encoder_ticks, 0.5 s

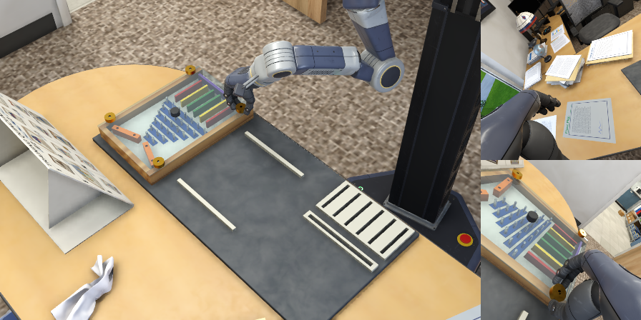R joints 73 -13 -46 121 -44 -94 59, 274 -396 73, 0 0 -100, -14 -99 0, 22, tips 15 27 124, 24 64 126, 6 66 125, -10 42 56, -22 42 51. L joints 74 82 -32 115 83 -115 29, 371 334 413, 0 0 -100, -100 0 0, 96, tips 15 12 123, 21 -106 124, 4 -106 125, -13 -107 122, -28 -104 102. Torso joints 555. Base. Camera 1179 297 1189, -52 -40 -76, -58 82 -4
2876,1904,1524,3422,1551,974,2723,22,15,27,124,24,64,126,6,66,125,-10,42,56,-22,42,51,2887,2976,1679,3358,2991,737,2374,96,15,12,123,21,-106,124,4,-106,125,-13,-107,122,-28,-104,102,555,0,0,2048

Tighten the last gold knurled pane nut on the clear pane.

2829,1793,1836,3513,1976,1247,2033,34,15,23,124,24,72,125,6,71,125,-10,40,62,-22,40,55,2887,2975,1679,3359,2991,737,2375,96,15,12,123,21,-106,124,4,-106,125,-13,-107,122,-28,-104,102,556,0,0,2048
